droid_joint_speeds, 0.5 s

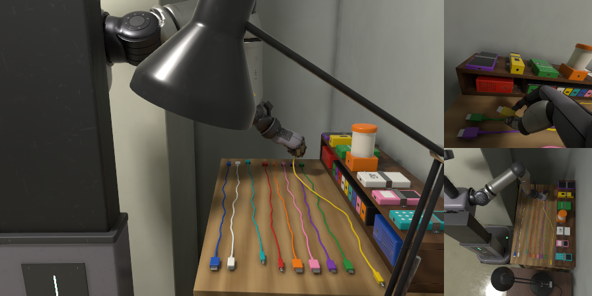R joints 132 52 -36 112 24 47 52, 264 -571 65, 50 -31 -81, -54 -84 -1, 5, tips 13 27 105, 13 52 106, 5 37 56, -8 34 50. Torso joints 830. Base. Camera -808 -349 392, 96 1 -28, 0 -100 -1

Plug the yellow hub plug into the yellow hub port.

[0.22, -0.25, 0.30, 0.21, 1.59, 0.31, -0.21, 1.00, 0.002, 0.007, -0.002, 0.002, -0.007, -0.004, 0.000, 0.002, -0.004, 0.000, 0.002, -0.004, 0.000, 0.000, 0.000, 0.000]
